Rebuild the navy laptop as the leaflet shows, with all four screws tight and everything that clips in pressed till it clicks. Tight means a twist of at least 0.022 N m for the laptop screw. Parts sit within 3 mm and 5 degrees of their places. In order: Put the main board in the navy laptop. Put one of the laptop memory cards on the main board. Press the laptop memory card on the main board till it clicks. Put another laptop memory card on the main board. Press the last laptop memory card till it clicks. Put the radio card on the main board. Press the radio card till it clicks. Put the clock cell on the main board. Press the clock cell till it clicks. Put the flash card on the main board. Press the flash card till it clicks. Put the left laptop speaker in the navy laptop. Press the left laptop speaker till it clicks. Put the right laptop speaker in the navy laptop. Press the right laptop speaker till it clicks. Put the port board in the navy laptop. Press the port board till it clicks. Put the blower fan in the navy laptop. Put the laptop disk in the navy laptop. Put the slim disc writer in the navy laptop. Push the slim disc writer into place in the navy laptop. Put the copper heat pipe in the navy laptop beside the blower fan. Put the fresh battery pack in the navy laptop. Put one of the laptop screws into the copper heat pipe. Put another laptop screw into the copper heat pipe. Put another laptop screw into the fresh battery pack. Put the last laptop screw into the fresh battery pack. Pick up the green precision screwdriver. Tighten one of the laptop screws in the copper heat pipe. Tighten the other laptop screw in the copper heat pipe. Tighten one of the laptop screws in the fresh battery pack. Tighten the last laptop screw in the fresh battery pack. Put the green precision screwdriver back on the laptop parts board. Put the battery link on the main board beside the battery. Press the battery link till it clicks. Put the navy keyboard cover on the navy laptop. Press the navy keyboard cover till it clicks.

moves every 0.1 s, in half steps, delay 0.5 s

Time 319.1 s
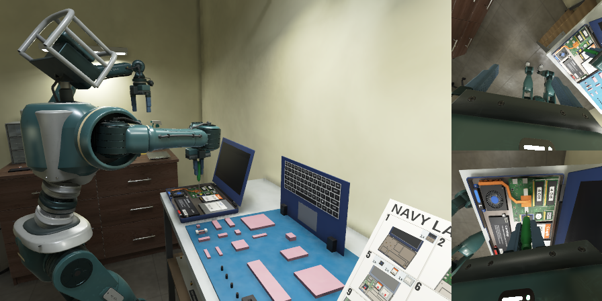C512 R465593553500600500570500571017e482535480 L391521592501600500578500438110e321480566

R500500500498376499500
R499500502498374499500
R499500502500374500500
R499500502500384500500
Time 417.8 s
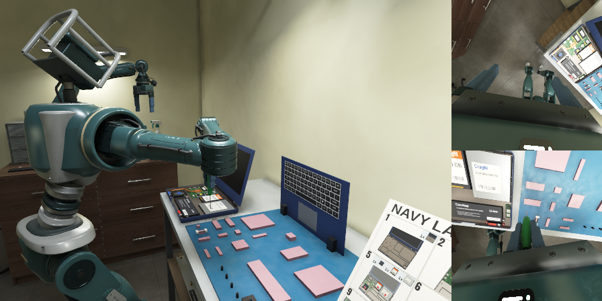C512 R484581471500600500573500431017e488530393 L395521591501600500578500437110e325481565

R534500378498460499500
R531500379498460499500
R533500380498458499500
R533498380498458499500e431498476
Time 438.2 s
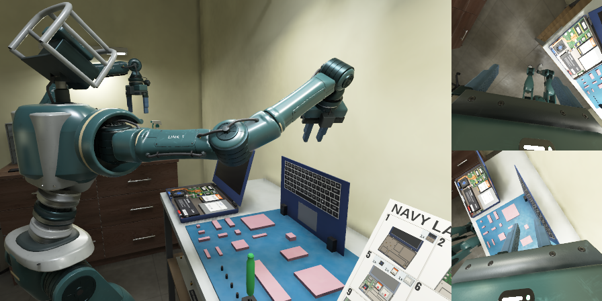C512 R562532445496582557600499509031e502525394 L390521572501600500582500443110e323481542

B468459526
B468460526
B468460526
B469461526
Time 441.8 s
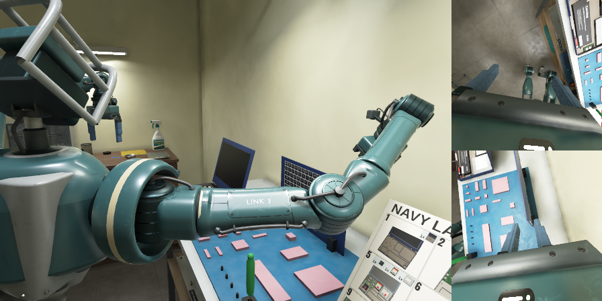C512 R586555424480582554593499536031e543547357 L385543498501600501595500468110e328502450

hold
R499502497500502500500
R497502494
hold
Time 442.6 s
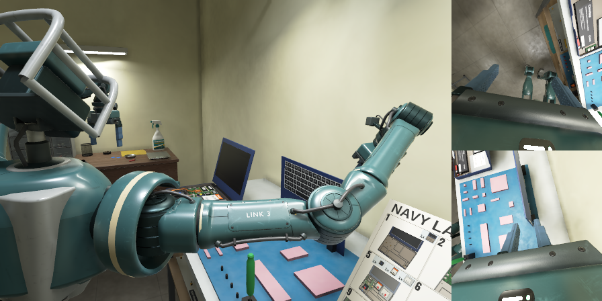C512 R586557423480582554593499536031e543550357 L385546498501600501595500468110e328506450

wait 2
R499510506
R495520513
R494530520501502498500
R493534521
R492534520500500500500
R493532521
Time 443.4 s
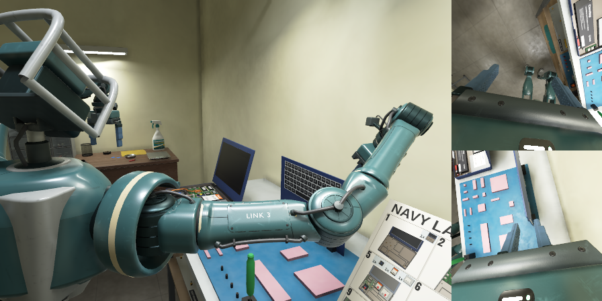C512 R585558423480582554593499536031e543550357 L385546498501600501595500468110e328506450

R494530520
R494524517
R495514509
hold
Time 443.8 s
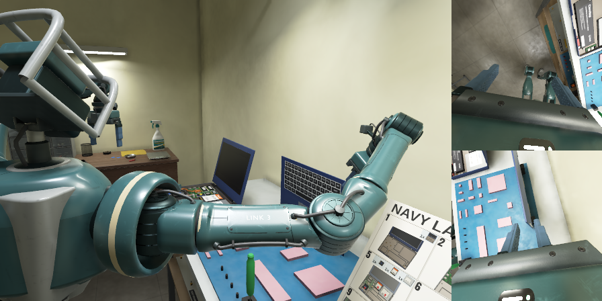C512 R584565427481582554594499535031e543553354 L385546498501600501595500468110e328506450

hold
R500500500500500500470
hold
hold
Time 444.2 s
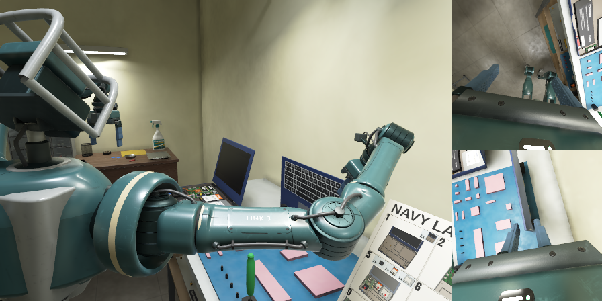C512 R583570431481582554594499535031e543554354 L385546498501600501595500468110e328506450

hold
hold
hold
hold
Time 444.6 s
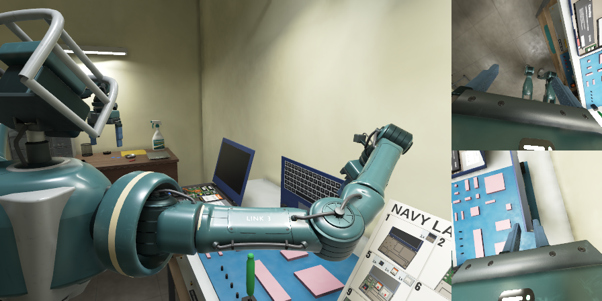C512 R583570431481582554594499535017e542554354 L385546498501600501595500468110e328506450

hold
hold
hold
hold
hold
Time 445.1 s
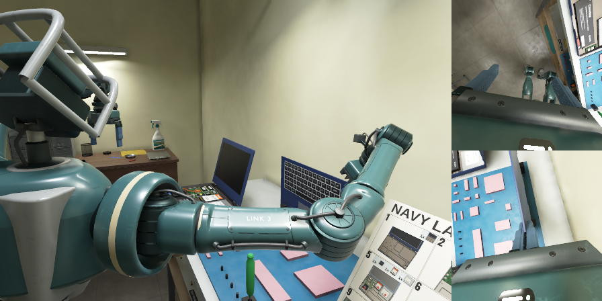C512 R583570431481582554594498535003e542554354 L385546498501600501595500468110e328506450

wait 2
R499496502
R499492502500500500500
R498482499
R498472499
R500460500
R500450500
R499442502
R497442501
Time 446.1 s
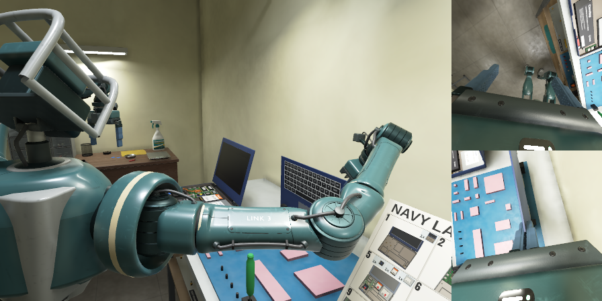C512 R583569431482583553594498535003e543554355 L385546498500600501595500468110e328506450

R499460502
hold
hold
hold
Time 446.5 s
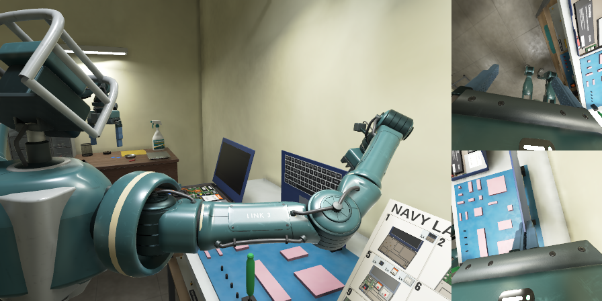C512 R583559431482583553594498535003e543551360 L385546498500600501595500468110e328506450

R486498493504500502500
R465496484
R441496470
R421496461504500502500
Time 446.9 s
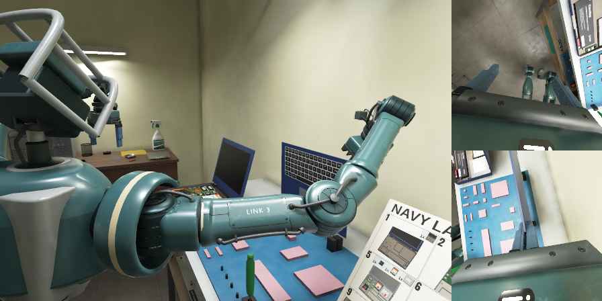C512 R583554431482583553594498535003e543549363 L385546498500600501595500468110e328506450

R409496458
R406496456
R406498456
R406498456e473496421
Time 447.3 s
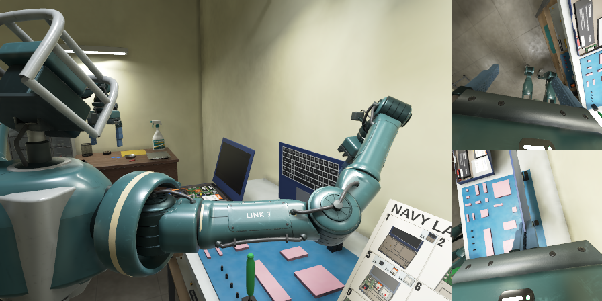C512 R576554428482582554594498535003e542551354 L385546498500600501595500468110e328506450

R406498456e468498427
R408500457503498504500
R408508457
R409514458
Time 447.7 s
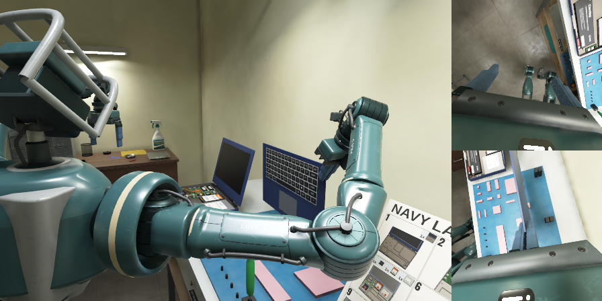C512 R557554419482582554594498535003e538550333 L385546498500600501595500468110e328506450

R418518462
R432520467
R456522480
R482522491
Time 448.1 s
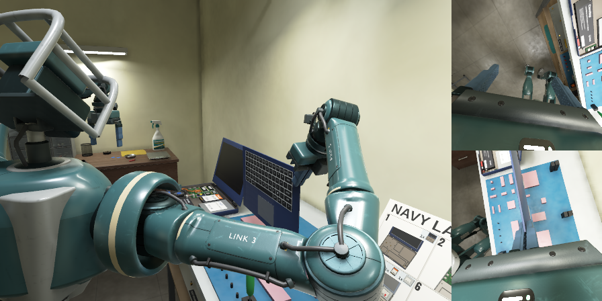C512 R538556410480582554594499535003e531550319 L385546498500600501595500468110e328506450

R496514498
hold
hold
hold
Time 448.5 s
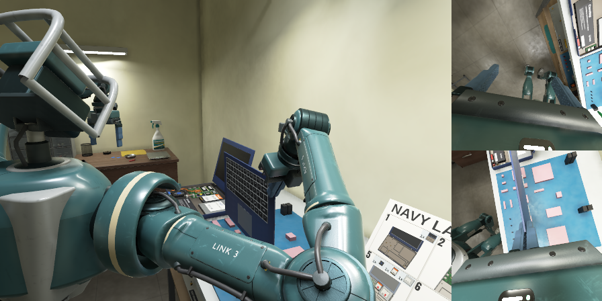C512 R523560403480582554594500535003e523550308 L385546498501600501595500468110e328506450

hold
hold
hold
R499508502504500502500
R497520501
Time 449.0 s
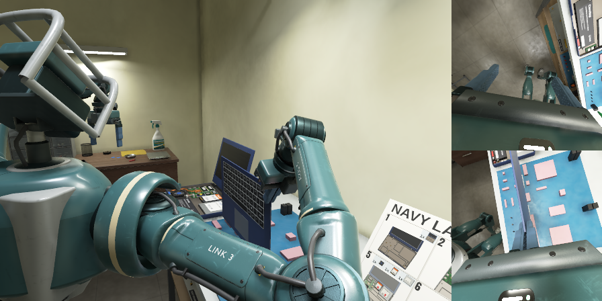C512 R523562403480582553594500535003e522550307 L385546498500600501595500468110e328506450

R498524499
R498522499
R500518500
R500514500
R500508500
hold
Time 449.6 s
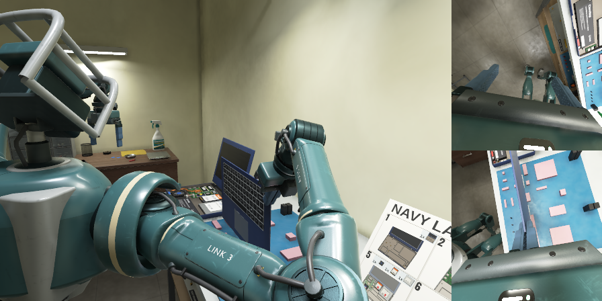C512 R522565403480582554594500535003e520551306 L385546498501600501595500468110e328506450

hold
R500504500
R499500502498500499517
hold
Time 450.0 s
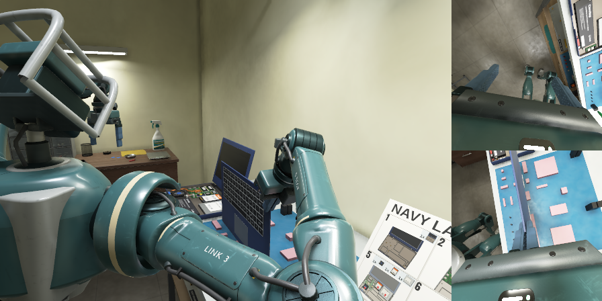C512 R522568403480581554594500535003e519551304 L385546497501600501595500468110e328506450

R500498500
R501498498502500501500
R499498502505500503500
R496502512522500509500
R494504520539500516500e464540466 Le500500500
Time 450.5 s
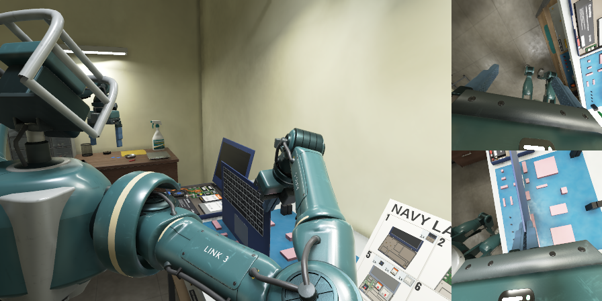C512 R522568403480582553594500535010e520550305 L385546498501600501595500468110e328506450

R493512521553500519500e452560462
R492522520557498520500
R494538515547496518500
R496552507536496514500
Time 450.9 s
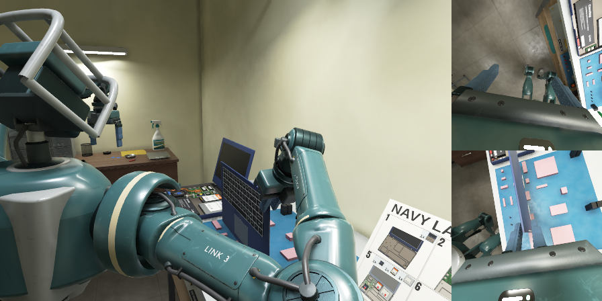C512 R522567403479580556594500535020e518552303 L385546498501600501595500468110e328506450

R498560504529494513500
R499560502526494511500
R499548502520496508500
R497534501515498506500
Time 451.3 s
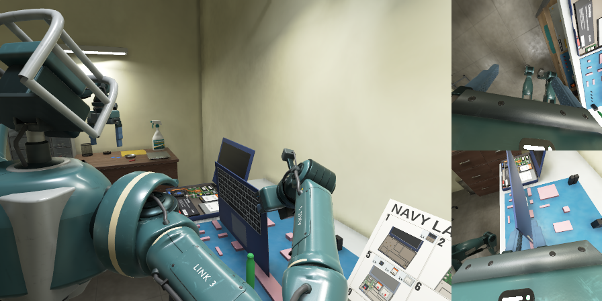C512 R521571408469550581593500536020e508565296 L385546498501600501595500468110e328506450

R498518499507498504500
R500508500502498501480
hold
hold
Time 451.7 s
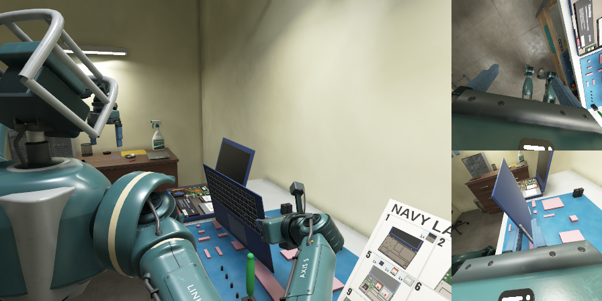C512 R520582409462529588592500539020e503576296 L385546498501600501595500468110e328506450

hold
hold
hold
hold
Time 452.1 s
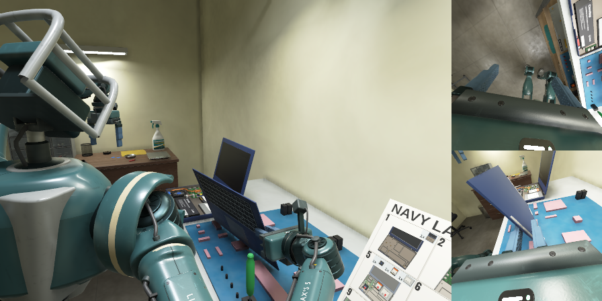C512 R520586409460524589591500541017e502578296 L385546498501600501595500468110e328506450

hold
hold
R496502498
R496496498
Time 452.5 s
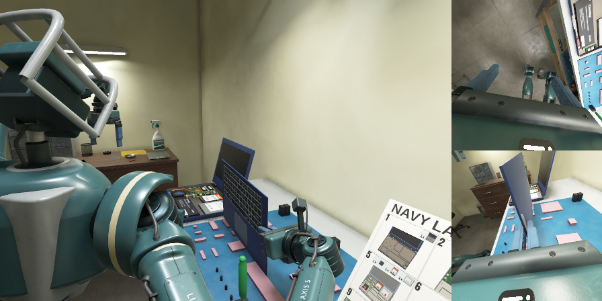C512 R520585409462524589592498540005e502578296 L385546498501600501595500468110e328506450

R496486498e502500501
R495474497
R495460497
R494450499
R502442501
R500440500
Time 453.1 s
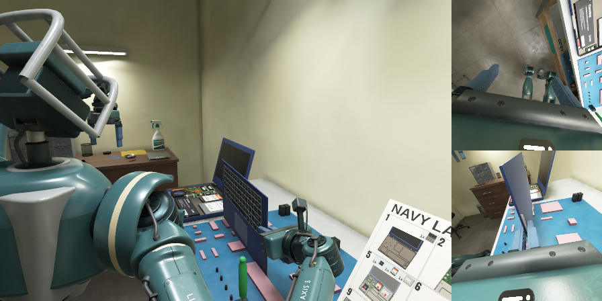C512 R521585409462524589592498540005e502578296 L385546498500600501595500468110e328506450

R500460500
R497484501
hold
R500498500
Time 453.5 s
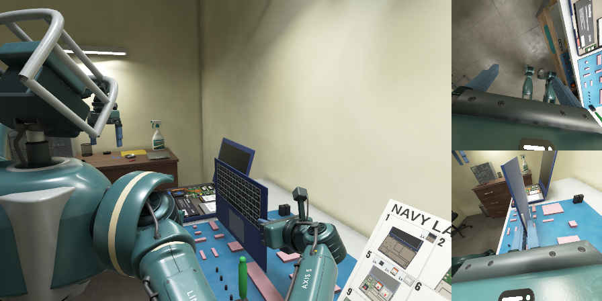C512 R520577409461526588591500541005e504575296 L385546498500600501595500468110e328506450

R501498498504500502500
R500498500505500503500
R499498502501502507500
R498500504492506516500e505488503
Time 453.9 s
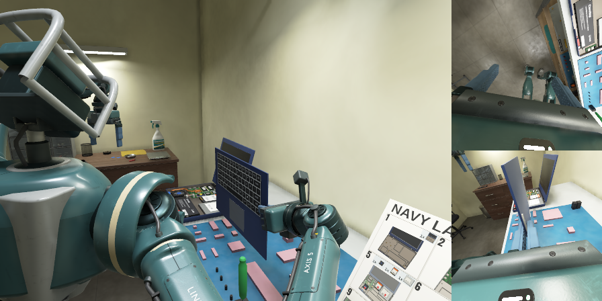C512 R520570409461525588591500541005e505574296 L385546498500600501595500468110e328506450

R495500506476510533500
R491502509463514550500
R487502511455516565500e528434510
R486502513453518573500e530440516
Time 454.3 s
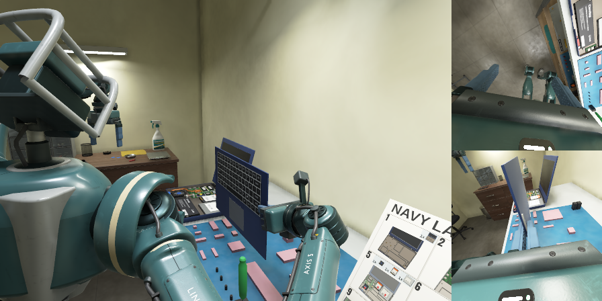C512 R520570409461525589592502540005e505574296 L385546498500600501595500468110e328506450

R487500511455518574500e528448516
R486498511457518575500e527456518
R488498510464516565500e519468516
R491498509476512546500e512482508
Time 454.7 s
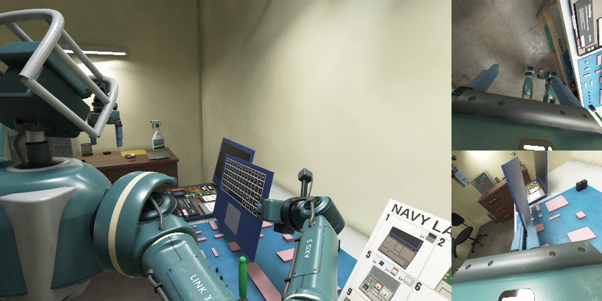C512 R518571410459535585588540526005e509563296 L385546498501600501595500468110e328506450

R491498504488506528500e506494505
Re506502505
R492498498
hold
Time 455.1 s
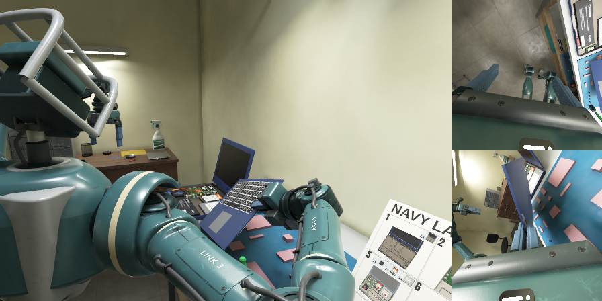C512 R516571413451539578558582495005e514552300 L385546498500600501595500468110e328505450

hold
B501501500
B505504500
B511509500
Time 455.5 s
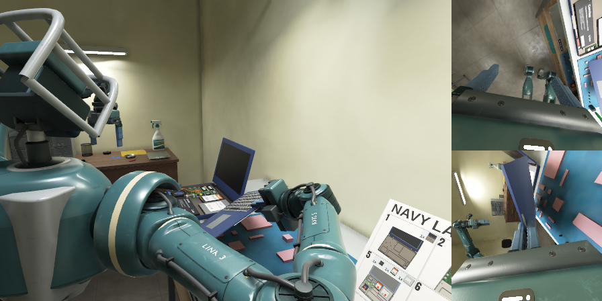C512 R516571413452539579548587487005e514551300 L385546498500600501595500468110e328505450

B518514500
R494498503503494504500 B523519500
R499498502 B528523499
R500498500 B533527499
B537530499
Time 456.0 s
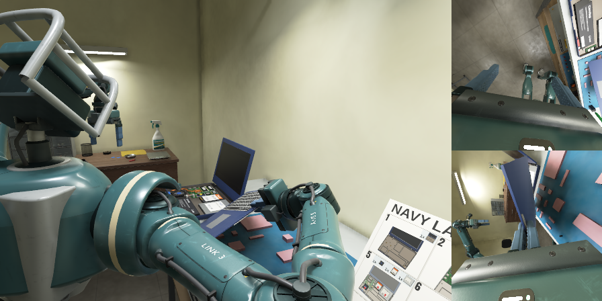C512 R515571415451538579548587487006e514551303 L384545500500600501595500468110e327505452

B540533500
B543535500
B546537500
B548538499
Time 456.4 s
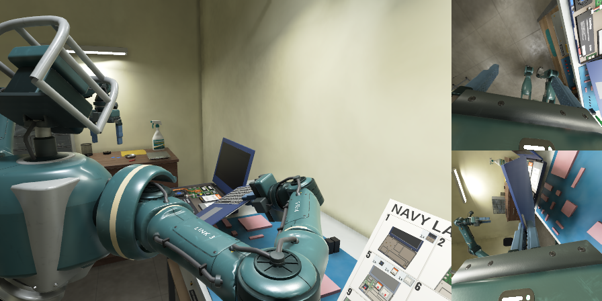C512 R509571428449538577547587488006e509551317 L379545513500600501595500468110e322505466

B548539499
B547539499
B546538499
B545537499
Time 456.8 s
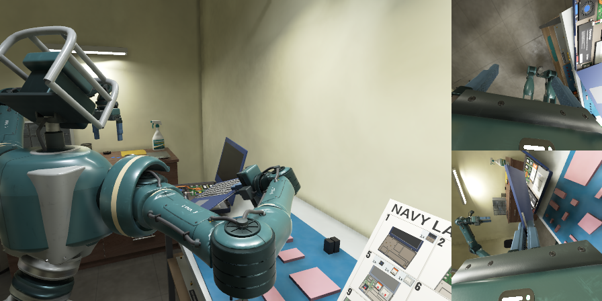C512 R501571450449537577547588489005e501552338 L371546535500600501595500468110e314505487

B543535499
B540532500
B536529500
B532526500
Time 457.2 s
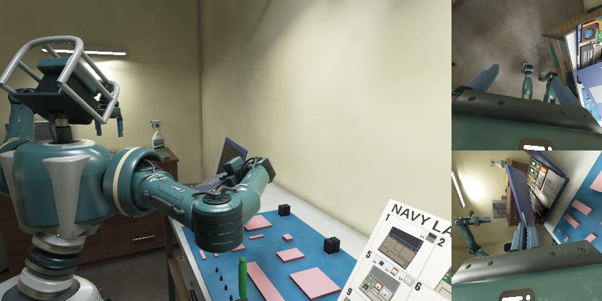C512 R492571474449537578547588489005e492552362 L362546559501600501595500468110e305505512

R495502504502502501500 B528522499
B522518500
B516513500
B510509500
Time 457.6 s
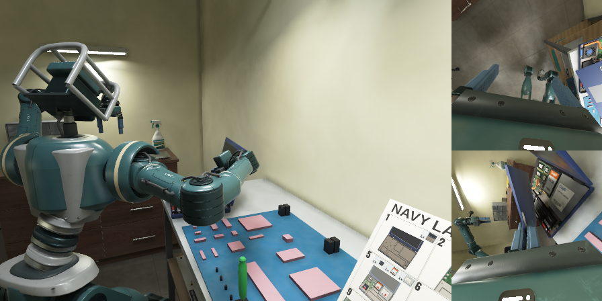C512 R485571494449538577547587488005e484551382 L355546580501600501595500468110e298505532

hold
hold
hold
hold
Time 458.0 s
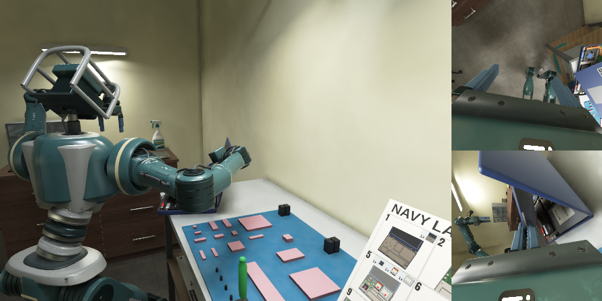C512 R480571505449538577548587488005e479551394 L351546591501600501595500468110e294505544

hold
R496508503495504513500
R492518503490506528500
R485534503480512552500
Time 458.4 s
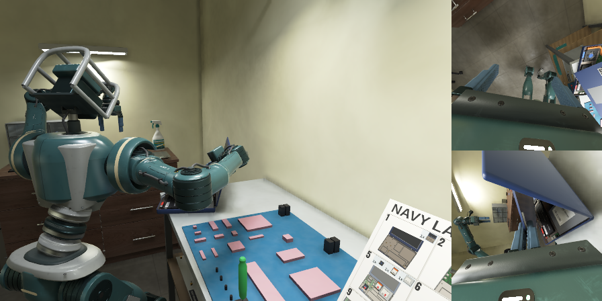C512 R480570507450538578548587489005e479551395 L350545593501600501595500468110e293505545

R478544507472514567500
R477548510481510553500
R478542511492502532500
R486528509
hold
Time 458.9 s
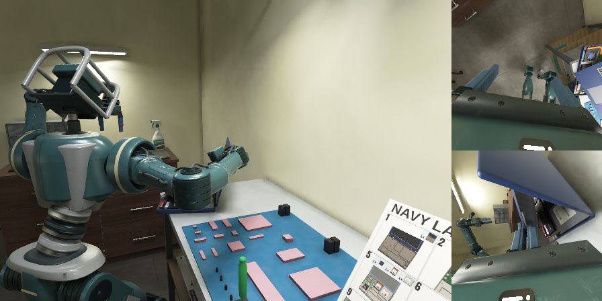C512 R479572506448537577540590484006e478550395 L350545593501600501595500468110e293505545

hold
R486510511
hold
hold
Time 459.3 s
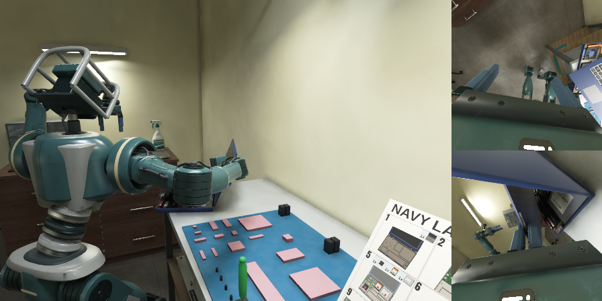C512 R478579506447532579517595473008e479549395 L350545593501600501595500468110e293505545

hold
R484506510
R482500509
R480496508
R479490505
R478486502
R479482501
R479476496
